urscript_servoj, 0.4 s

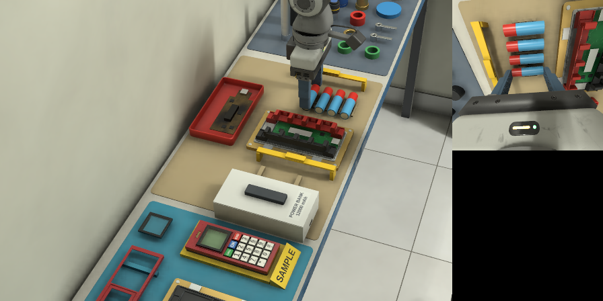R joints 8 33 93 0 54 -4, 622 -78 26, -1 1 -100, 8 100 0, 64. Torso joints 353. Camera 387 948 896, 28 -66 -70, -95 -32 -7
servoj([0.1397, 0.5727, 1.6296, 0.0053, 0.9483, -0.0656])
rq_move(107)
set_torso([0.353])

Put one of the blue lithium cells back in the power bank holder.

servoj([0.0896, 0.5479, 1.5779, 0.0051, 1.0242, -0.0151])
rq_move(129)
